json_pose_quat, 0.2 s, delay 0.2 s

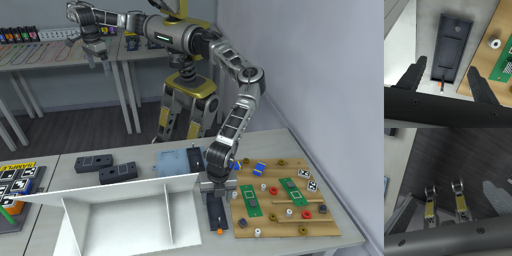R 392 -99 309, 0 0 -100, 0 -100 0, 110. L 442 564 68, 0 0 -100, -73 68 0, 68. Base. Camera 846 843 772, -57 -53 -63, -67 74 -2
{"right": {"position": [0.392, -0.099, 0.309], "rotation": [0.000, 1.000, -0.001, -0.001], "gripper": 0.110}, "left": {"position": [0.442, 0.564, 0.068], "rotation": [0.000, -0.400, 0.917, -0.001], "gripper": 0.068}, "base": [0.000, 0.000, 0.000]}

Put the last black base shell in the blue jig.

{"right": {"position": [0.391, -0.099, 0.310], "rotation": [0.000, 1.000, 0.000, 0.000]}, "left": {"position": [0.442, 0.564, 0.064], "rotation": [0.002, -0.398, 0.917, 0.000]}}
